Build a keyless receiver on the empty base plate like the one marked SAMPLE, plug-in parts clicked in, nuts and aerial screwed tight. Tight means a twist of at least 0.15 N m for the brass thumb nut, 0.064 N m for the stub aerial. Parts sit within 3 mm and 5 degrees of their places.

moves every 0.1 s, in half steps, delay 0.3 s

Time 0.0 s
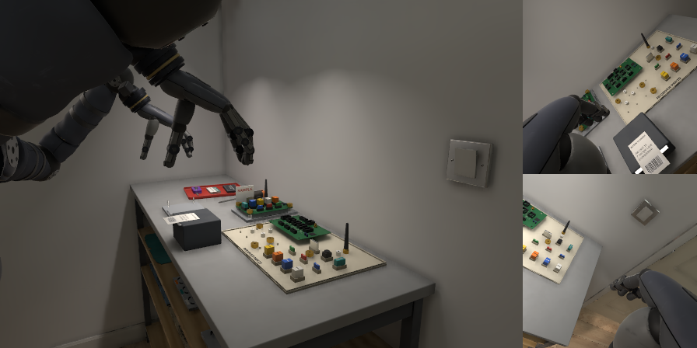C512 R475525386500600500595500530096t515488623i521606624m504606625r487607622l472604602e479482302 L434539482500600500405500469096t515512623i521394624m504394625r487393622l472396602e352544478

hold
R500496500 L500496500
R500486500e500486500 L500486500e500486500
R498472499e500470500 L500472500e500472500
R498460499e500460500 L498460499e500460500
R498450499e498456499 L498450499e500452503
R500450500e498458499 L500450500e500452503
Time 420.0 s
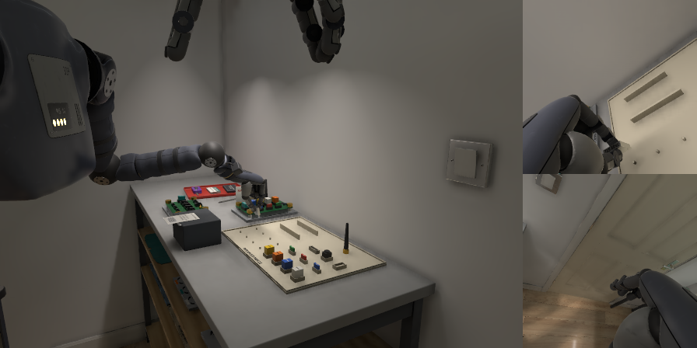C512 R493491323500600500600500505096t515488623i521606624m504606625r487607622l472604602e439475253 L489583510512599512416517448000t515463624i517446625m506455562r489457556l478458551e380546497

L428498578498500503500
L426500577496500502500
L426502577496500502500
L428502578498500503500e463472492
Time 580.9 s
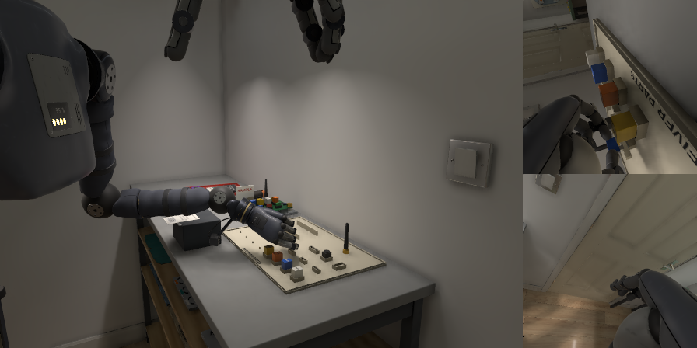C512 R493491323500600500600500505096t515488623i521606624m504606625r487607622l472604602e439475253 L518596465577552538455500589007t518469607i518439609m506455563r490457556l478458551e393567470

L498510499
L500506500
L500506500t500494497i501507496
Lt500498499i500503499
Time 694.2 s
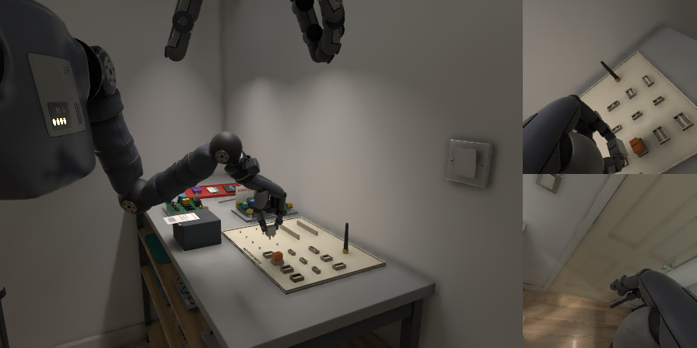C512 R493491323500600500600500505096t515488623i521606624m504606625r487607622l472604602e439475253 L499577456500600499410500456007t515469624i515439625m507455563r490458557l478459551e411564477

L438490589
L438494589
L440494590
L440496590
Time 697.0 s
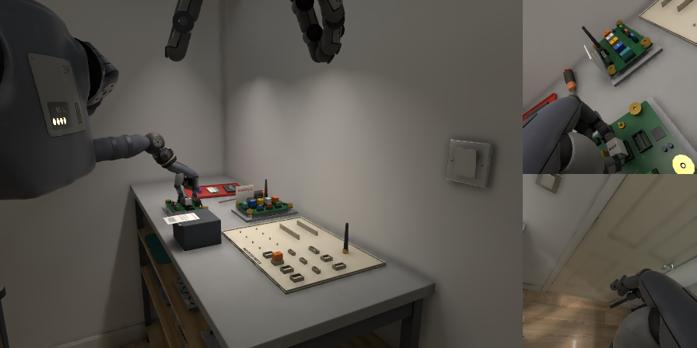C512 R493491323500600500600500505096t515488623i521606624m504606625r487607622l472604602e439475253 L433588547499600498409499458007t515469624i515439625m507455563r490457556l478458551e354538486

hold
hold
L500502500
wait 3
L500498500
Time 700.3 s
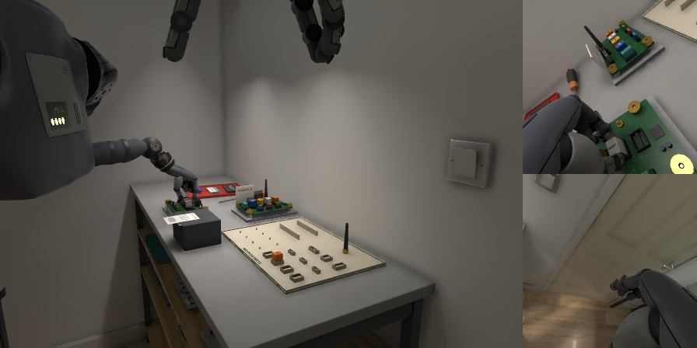C512 R493491322500600500600500505096t515488623i521606624m504606625r487607622l472604602e439475253 L433591547503600500410503457006t515468624i516438625m507455563r490457556l478458551e354540483

hold
L497510500
L500500500t503472488i506531486
L503498500t501490497i502512497
Lt500501500i500499500
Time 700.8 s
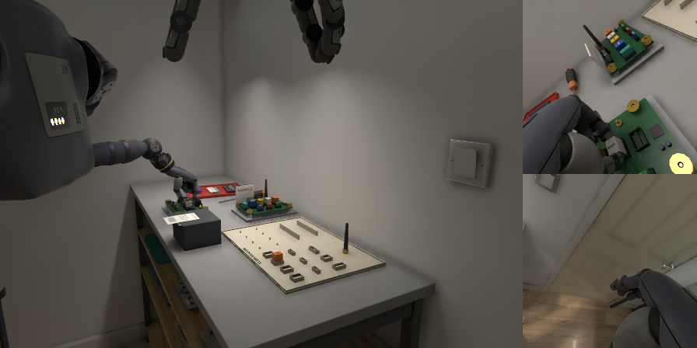C512 R493491322500600500600500505096t515488623i521606624m504606625r487607622l472604602e439475253 L433591547503600500410503457006t515467623i515437625m507455563r490457556l478458551e354540483

Lt500501500i500498500
Lt501502500i500497500
L500500500t501503500i500497500
Lt501505500i500496500m500501505r500500503l500502504
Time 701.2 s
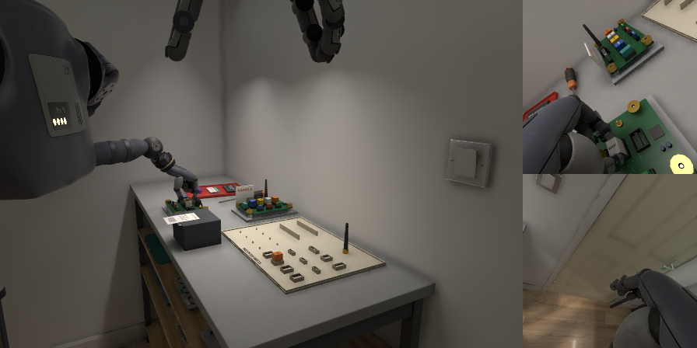C512 R493491323500600500600500505096t515488623i521606624m504606625r487607622l472604602e439475253 L433591547502600499410502457009t515469624i515436626m507455563r490457556l478458551e353540483

Li500497500m500500506r500501504l500501503
Lt500503501i500499500m500500506r500502507l501502506
Lm500500502r500501504
Lm500500502r500499503l500500503
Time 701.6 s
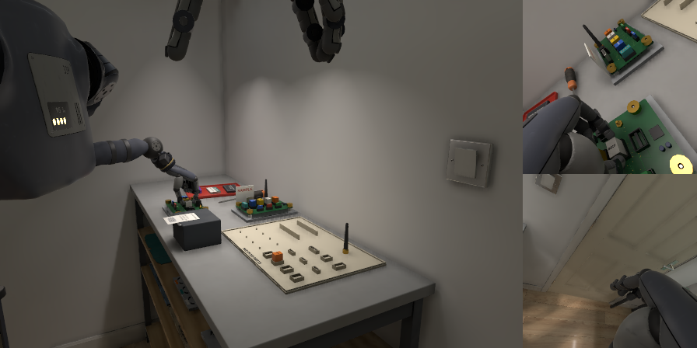C512 R493491323500600500600500505096t515488623i521606624m504606625r487607622l472604602e439475253 L433591547502600499410502457014t515473624i515432626m507456564r490458557l478459551e353540483

L500498500m500500502r500500502l500500502
L500494500t500503500i500497500r500501503
L501478498m499500502
L507462490m499500502l500500501
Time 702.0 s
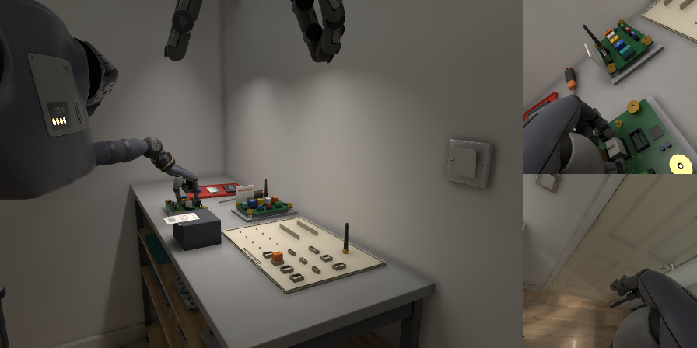C512 R493491323500600500600500505096t515488623i521606624m504606625r487607622l472604602e439475253 L433591547502600499410502457017t515476625i515431626m507456569r490459563l479460557e353540483

L525458464m500500502
L544460438m500500502
L556468422l501501501
L563478417500500503500
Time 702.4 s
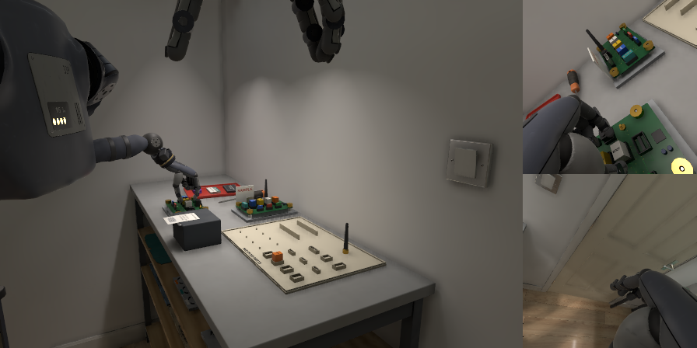C512 R493491323500600500600500505096t515488623i521606624m504606625r487607622l472604602e439475253 L434586546502600499410502457021t515478625i515428626m506456572r490460566l478460559e353538484

L564484415
L564488415
L565492414
L564494413
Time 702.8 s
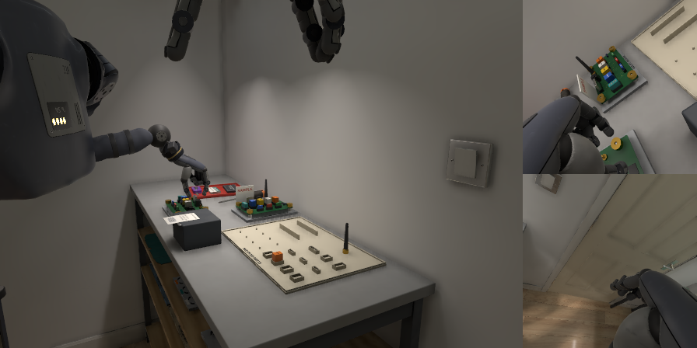C512 R493491323500600500600500505096t515488623i521606624m504606625r487607622l472604602e439475253 L446579531501600500410501457022t515478625i515428626m506456574r490460566l479461560e354540483

L564496413
L565498414
L565500414
L562502414
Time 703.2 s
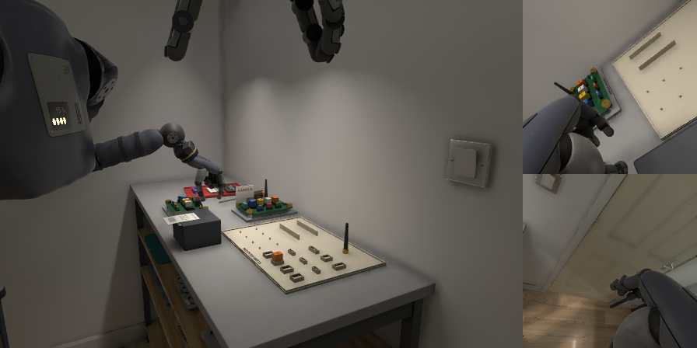C512 R493491323500600500600500505096t515488623i521606624m504606625r487607622l472604602e439475253 L462577509501600500410501456022t515478625i515428626m506456574r490460566l479461560e364548484

L564504413500500500500
L564506413
L564506413499500502500
L564510413
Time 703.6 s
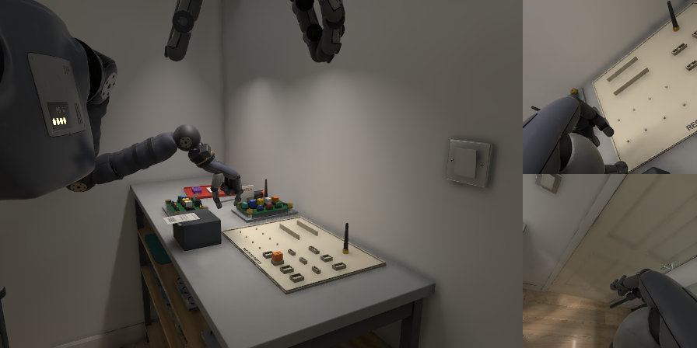C512 R493491323500600500600500505096t515488623i521606624m504606625r487607622l472604602e439475253 L476577490501600500410501456022t515478625i515428626m506456574r490460566l479461560e380556484

L562514414
L562518414500500500500
L561522416
L558528421500500500500
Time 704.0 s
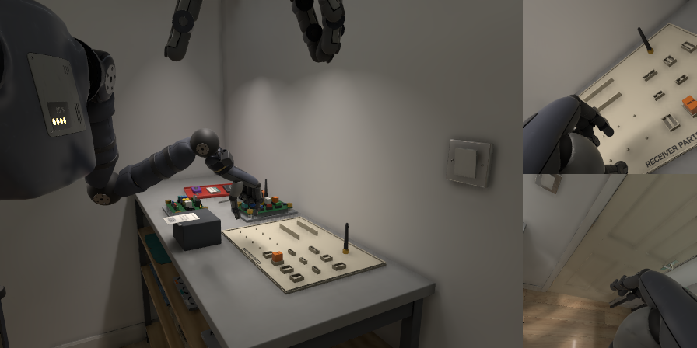C512 R493491323500600500600500505096t515488623i521606624m504606625r487607622l472604602e439475253 L491579471500600500410500456022t515478625i515428626m506456574r490460566l479461560e399564477

L542536441
L527536465
L512524484
hold
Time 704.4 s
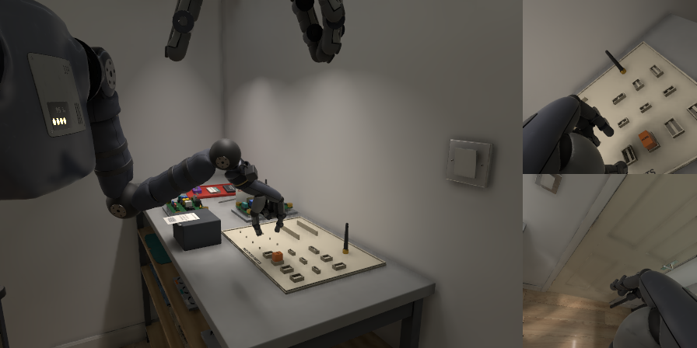C512 R493491323500600500600500505096t515488623i521606624m504606625r487607622l472604602e439475253 L504585454500600500410500456022t515478625i515428626m506456574r490460566l479461560e412568466

hold
hold
L499518502
L499534502
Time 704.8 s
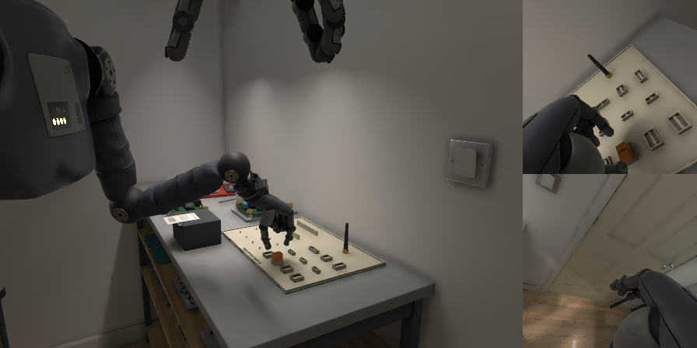C512 R493491323500600500600500505096t515488623i521606624m504606625r487607622l472604602e439475253 L506589451500600500410500456022t515478625i515428626m506456574r490460566l479461560e413568464

L499534502
L499522502
L500510500
L500502500
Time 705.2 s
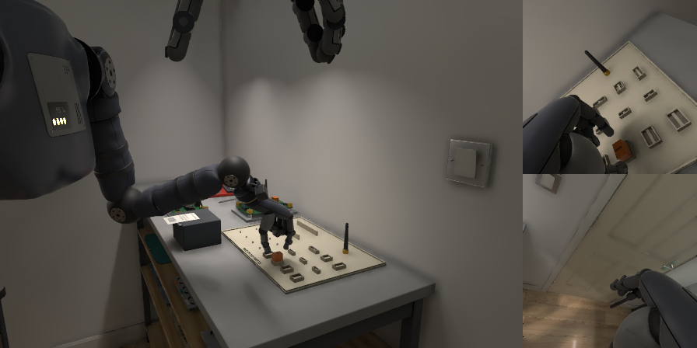C512 R493491323500600500600500505096t515488623i521606624m504606625r487607622l472604602e439475253 L506593451500600500410500456022t515478625i515428626m506456574r490460566l479461560e410569464

hold
Lt500495500i500506500
Lt500494500
Li500507500
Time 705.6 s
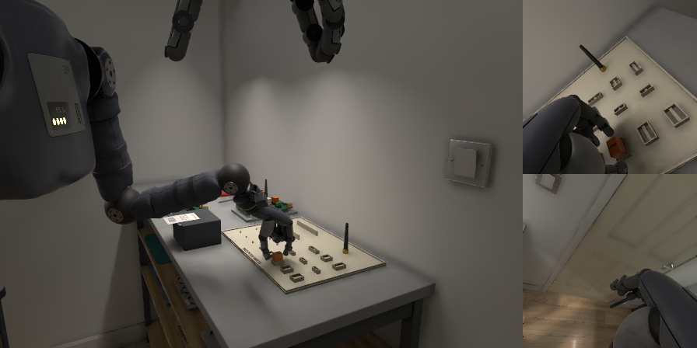C512 R493491323500600500600500505096t515488623i521606624m504606625r487607622l472604602e439475253 L506596451500600500410500456022t515478625i515428626m506456574r490460566l479461560e410569464

Lt500495500i500507500
Lt500495500i500507500
Li500502499
Lt499500500i500504499
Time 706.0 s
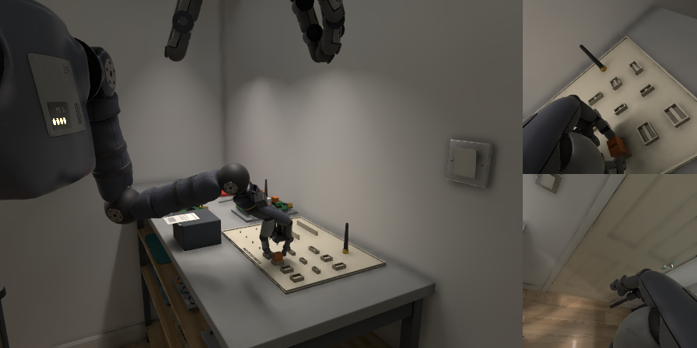C512 R493491323500600500600500505096t515488623i521606624m504606625r487607622l472604602e439475253 L506595451500600500410500456012t515472625i515435626m506456574r490460566l479461560e410569464

Lt501488496i503516495m500501499r500500499l500499499
Lt502476491i505528490m500500497r500500497l500500497
Lt504467485i507535483m500500497l501500497
Lm500500497r500500497l501500497
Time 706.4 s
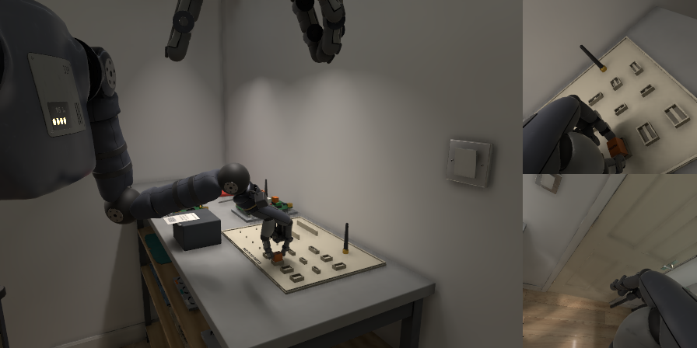C512 R493491323500600500600500505096t515488623i521606624m504606625r487607622l472604602e439475253 L506595451500600500410500456010t515471625i515436626m506456574r490460566l479461560e410569464

Lm500500497r500500497l501499497
Li507535483m500500497
Lm500500497r500500497l500500498
Lm500500497r500500497l500500498
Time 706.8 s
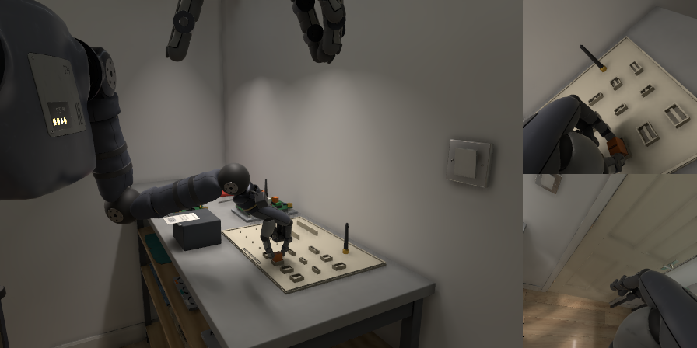C512 R493491323500600500600500505096t515488623i521606624m504606625r487607622l472604602e439475253 L506595451500600500410500456006t515468624i515438626m506456570r490460562l479461556e410569464

L500496500
L499480502m500500497r500499498l500499498
L495458506
L482442524m500500497
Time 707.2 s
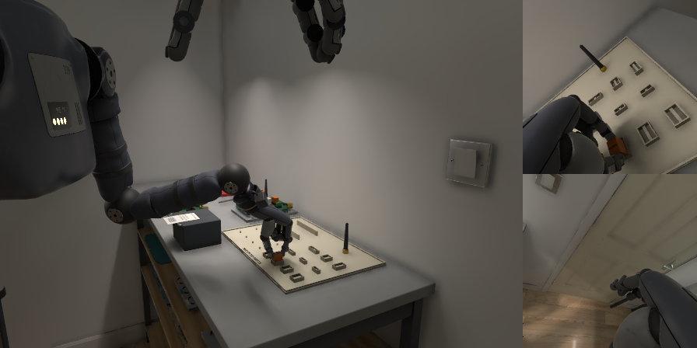C512 R493491323500600500600500505096t515488623i521606624m504606625r487607622l472604602e439475253 L506595451500600500410500456006t516468624i515438626m506456567r490460559l479460553e410569464

L465436546500502500500m500499498r499499499l500499499
L451446565
L443458575
L440468580r500499499e441476558
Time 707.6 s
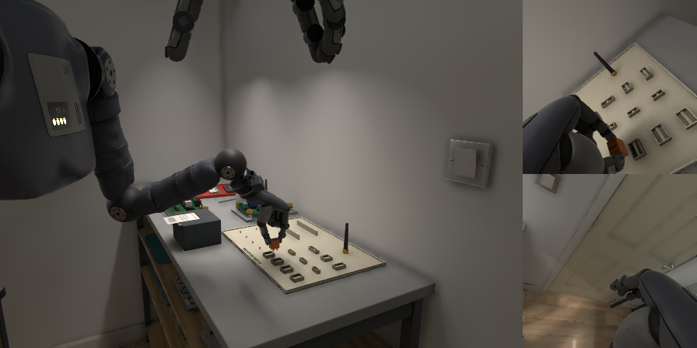C512 R493491322500600500600500505096t515488623i521606624m504606625r487607622l472604602e439475253 L502584456500600500410500456007t515469624i515438626m506455563r490459557l479459552e409567469

L438474581e433470555
L439480584
L439484584
L437490583
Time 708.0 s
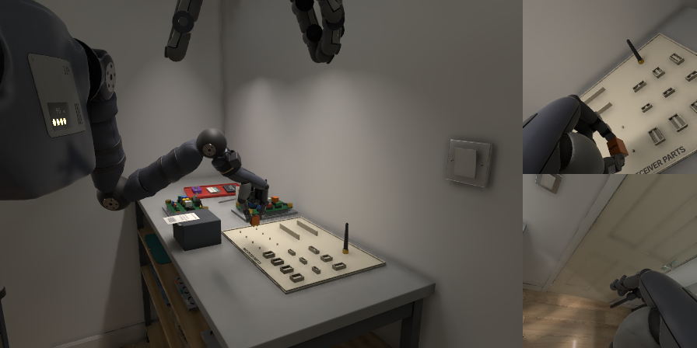C512 R493491323500600500600500505096t515488623i521606624m504606625r487607622l472604602e439475253 L491577471500600500410500457007t515469624i515438626m506455563r490458556l478459551e400564477

L436492585
L436496585
L436498585502500501500
L436502585
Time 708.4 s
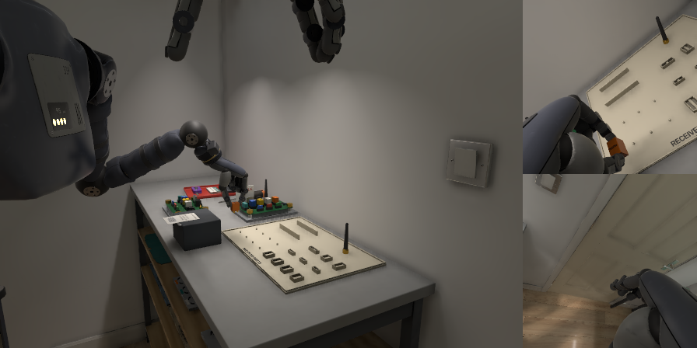C512 R493491323500600500600500505096t515488623i521606624m504606625r487607622l472604602e439475253 L475573492500600500410500457007t515469624i515438626m506455563r490458556l478459551e378554486

L438504586
L438508586
L437510583
L437516583
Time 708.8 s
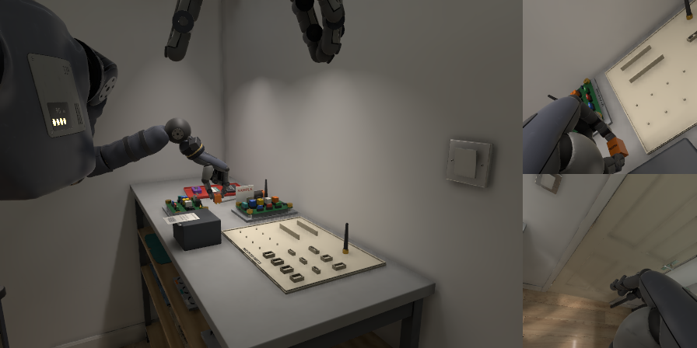C512 R493491323500600500600500505096t515488623i521606624m504606625r487607622l472604602e439475253 L460574510500600500410500457007t515469624i515438626m506455563r490458556l478459551e363547485

L437522583
L440530580
L446538572
L461542551
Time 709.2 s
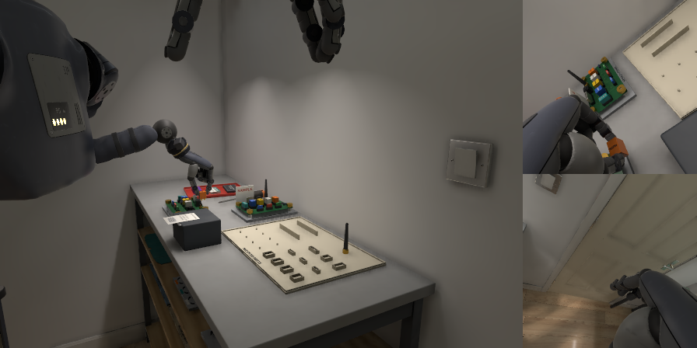C512 R493491323500600500600500505096t515488623i521606624m504606625r487607622l472604602e439475253 L446577529500600500410500457007t515469624i515438626m506455563r490458556l478459551e355541483

L477542527
L490526510
L498508503
hold
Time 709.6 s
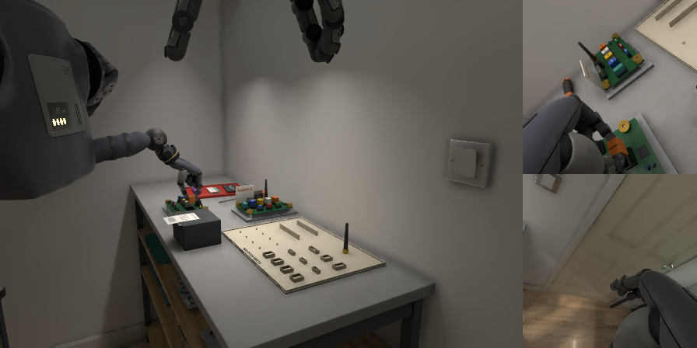C512 R493491323500600500600500505096t515488623i521606624m504606625r487607622l472604602e439475253 L437586540500600500410500457007t515469624i515438626m506455563r490458556l478459551e353540482

hold
L501502498500502500500
L500506500
L500508500500502500500
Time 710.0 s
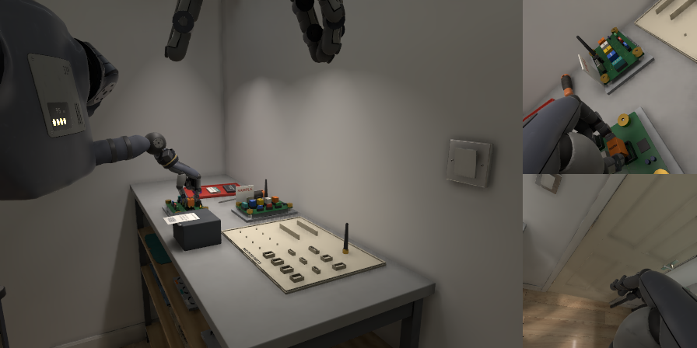C512 R493491323500600500600500505096t515488623i521606624m504606625r487607622l472604602e439475253 L437587541500600500410500457007t515469624i515438626m506455563r490458556l478459551e353541482

L500506500
hold
hold
L500500500
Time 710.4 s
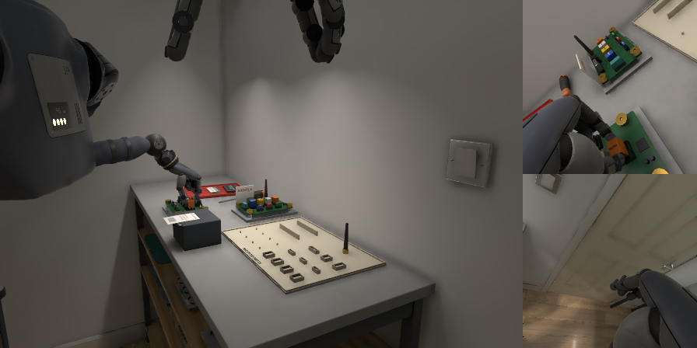C512 R493491323500600500600500505096t515488623i521606624m504606625r487607622l472604602e439475253 L437588541500600500409500458007t515469624i515438626m506455563r490458556l478459551e353541482

hold
hold
L498502499500498500500
L500502497501496498500
L500500497
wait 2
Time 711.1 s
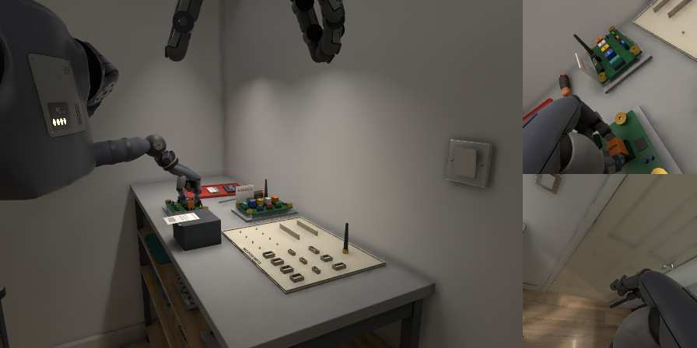C512 R493491323500600500600500505096t515488623i521606624m504606625r487607622l472604602e439475253 L437589541500600500410500457007t515469624i515438626m506455563r490458556l478459551e353541481

hold
L499502502t504467485i507536481r500499499
L499504502
L500504500501500498500
L498506499
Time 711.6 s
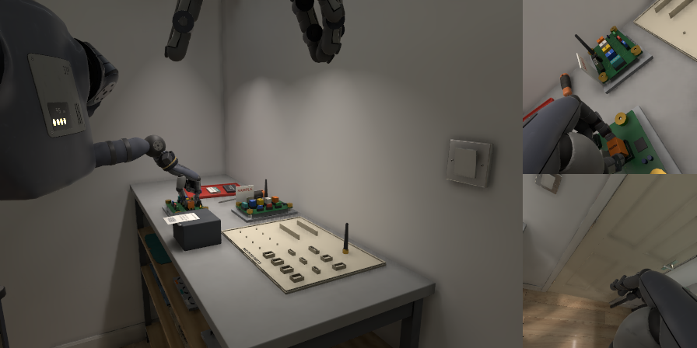C512 R493491323500600500600500505096t515488623i521606624m504606625r487607622l472604602e439475253 L437589541500600501410501457007t515469624i515438626m506455563r490458556l478459551e353541481

L498508499
L500510500
L499510502
hold
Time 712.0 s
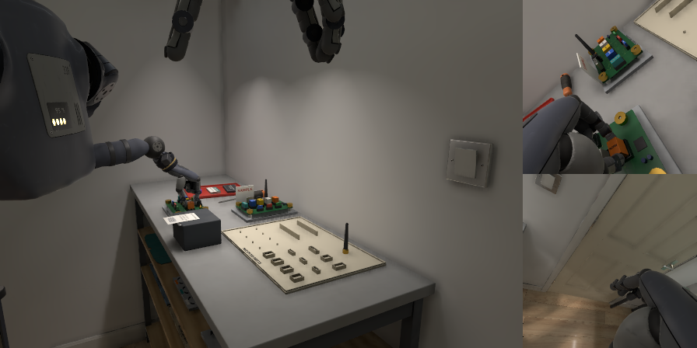C512 R493491322500600500600500505096t515488623i521606624m504606625r487607622l472604602e439475253 L437589540501600502410502457007t515469624i516438626m506455563r490457556l478459551e353542480

hold
L500510500t505463483i508539478
L498514499t505463482i508540477
L497516500
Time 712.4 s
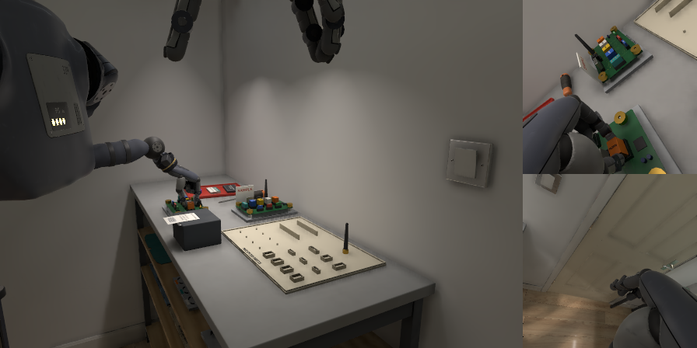C512 R493491322500600500600500505096t515488623i521606624m504606625r487607622l472604602e439475253 L437590541501600502410502457007t515469624i516439626m506455563r490457556l478459551e353542480

L497518500
L497522500
L497524500
L496526499
